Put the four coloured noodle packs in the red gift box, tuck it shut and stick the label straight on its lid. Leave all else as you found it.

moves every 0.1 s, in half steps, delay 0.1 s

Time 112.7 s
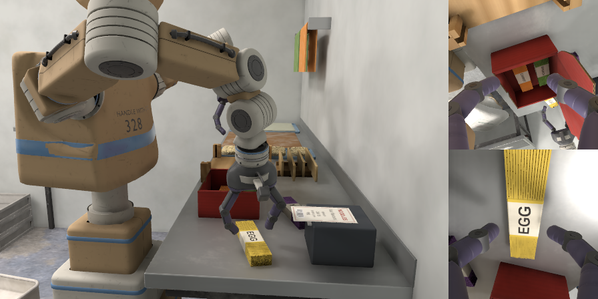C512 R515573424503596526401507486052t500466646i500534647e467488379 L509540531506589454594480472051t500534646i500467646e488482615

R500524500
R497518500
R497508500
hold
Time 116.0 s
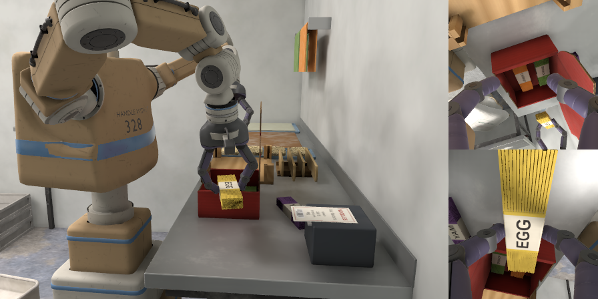C512 R503555438513596525401515495035t500474646i500526647e462477379 L508540531506589455594480472051t500534646i500467646e488482615

R508500611501510469500e557472574
R508500611502510467500e563474598
R508498609501510466500e563470619
R508500609501510466500e554470644
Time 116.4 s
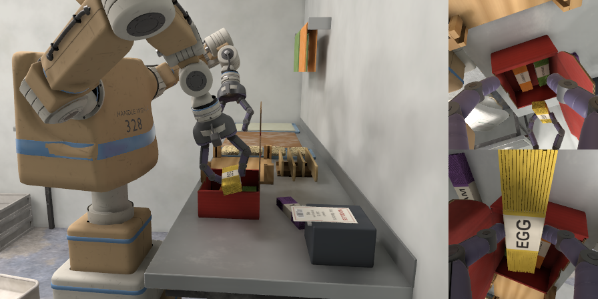C512 R505555461536590523407537502035t500474646i500526647e474470400 L509541531506589455594480472051t500534646i500467646e488482615

R508500609502508467500e540474660
R506500593501506472500
R504498571500506479500
R503498540501504487500
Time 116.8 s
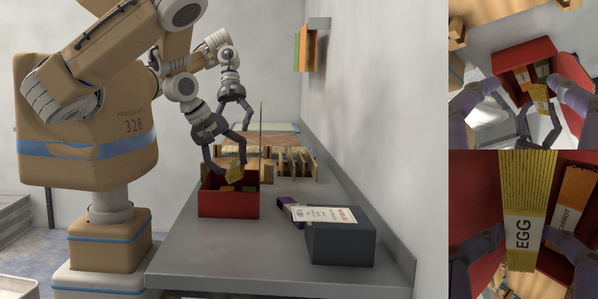C512 R508556482556580520417556507035t500474646i500526647e479465431 L509541531506589454594480472051t500534646i500467646e488482615

hold
hold
hold
hold
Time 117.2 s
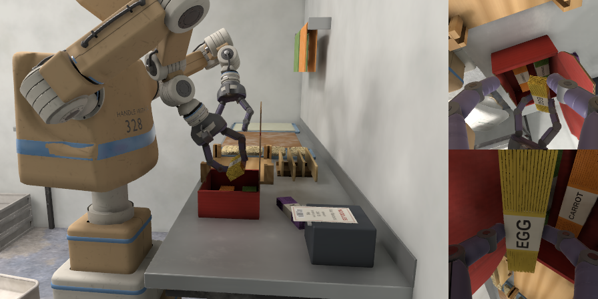C512 R508556485559578520420559508035t500474646i500526647e479465434 L509541531506589454594480472051t500534646i500467646e488482615

hold
R514518496501500493500
R528538493501500487500
R525548493499500489500
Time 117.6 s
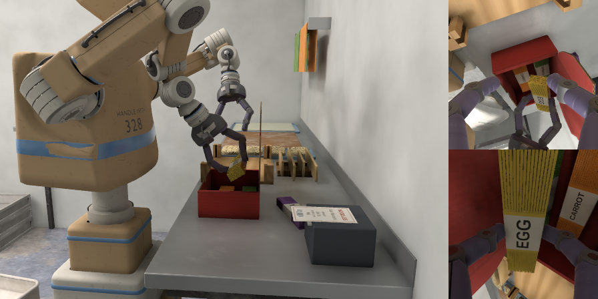C512 R511558485561576520421561508035t500474646i500526647e482469435 L508541531506589454594480472051t500534646i500467646e488482615

R514546496
R504538498
R498530499
R497516497
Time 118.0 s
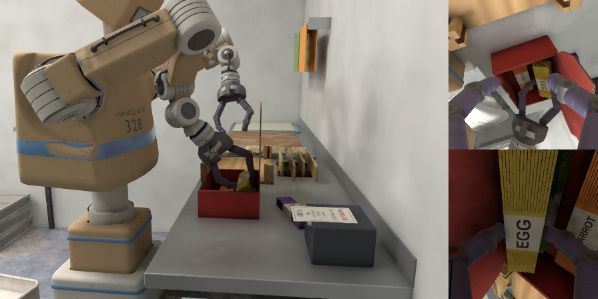C512 R514568485564574520423564508035t500474646i500526647e486477438 L509541531506589454594480472051t500534646i500467646e488482615

hold
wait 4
R497498497
hold
hold
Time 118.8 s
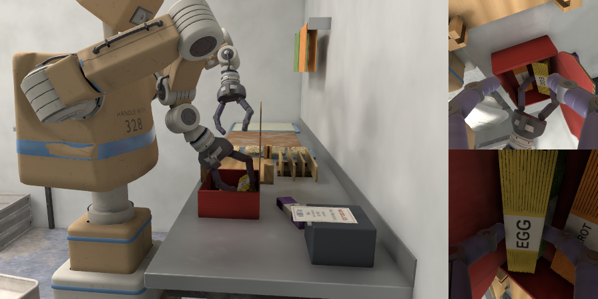C512 R514569484564574520423564508035t500474646i500526647e486478438 L509541531506589454594480472051t500534646i500467646e488482615

hold
R497498497t500506498i500491498
R497500497t500499500i500499500
R496500499t500498500i500502500
R497496500t500496500i500504500
R496474499t500496500
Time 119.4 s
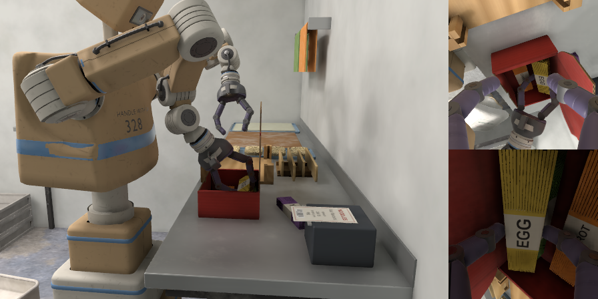C512 R514570484564574520424564508040t500472646i500528647e486478438 L509541531506589454594480472051t500534646i500467646e488482615

R492450493499498502500
R475436480499494513500
R459434461499490523500e466446396
R462450432499490528500e461468362
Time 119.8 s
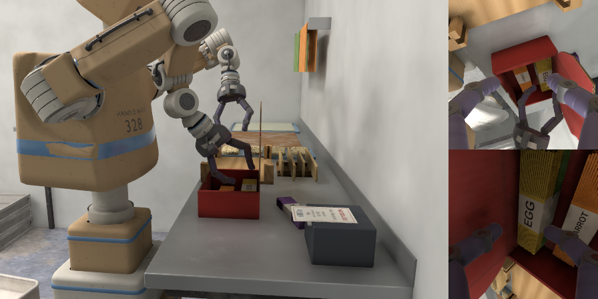C512 R509558480557579521418558504045t500469646i500530647e481468426 L509541531506589454594480472051t500534646i500467646e488482615

R470468407499490528500e457498340
R476480397499488528500e449520340
R479482394499488528500e437526351
R479484394499488528500
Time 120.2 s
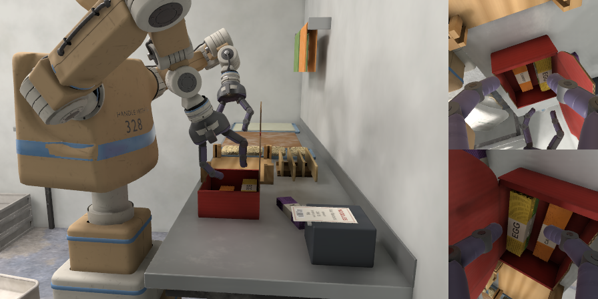C512 R504553460538589525408540497045t500469646i500530647e470470394 L509540531506589454594480472051t500534646i500467646e488482615

R483484395497490527500
R499484398499490528500
R519484405498488530500
R554490430497490527500
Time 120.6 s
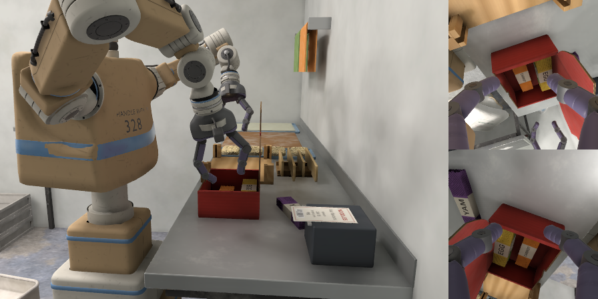C512 R504550439518595526403521489045t500469646i500530647e458476378 L508540531506589454594479472051t500534646i500467646e488482615

R584492459499492523500e551490551
R602496484497494519500e574486579
R608498502497494513500e584490601
R603506519498496511500e587504619
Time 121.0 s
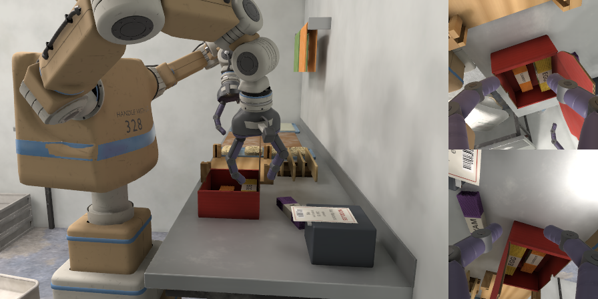C512 R523550434502596526402506483045t500469646i500530647e471474391 L509540531506589455594480472051t500534646i500467646e488482615

R597512532499496510500
R577522557498498506500
R558530580499498502500
R533536593
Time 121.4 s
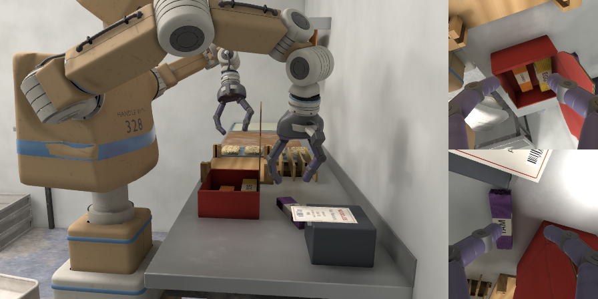C512 R540554445495596526402500481045t500469646i500530647e486479418 L509541531506589454594480472051t500534646i500467646e488482615

R517538592498500499500
R511534582
R507526562
R502512534
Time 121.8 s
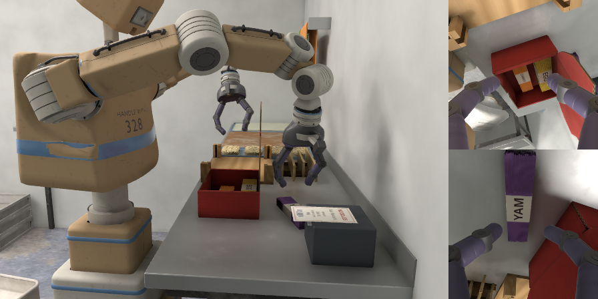C512 R544561462494597525402500480045t500469646i500530647e490486432 L509541531506589454594480472051t500534646i500467646e488482615

hold
R496498499
hold
R496502499t500497500i500504500
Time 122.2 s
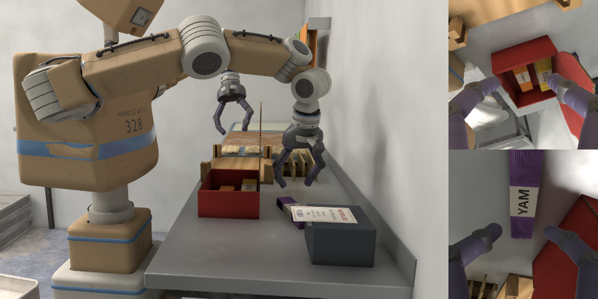C512 R544562464495597526402500481045t500469646i500530647e490487433 L509541531506589454594480472051t500534646i500467646e488482615

R497524497500502500500
R497548497t500497500
R496558499
R496556499
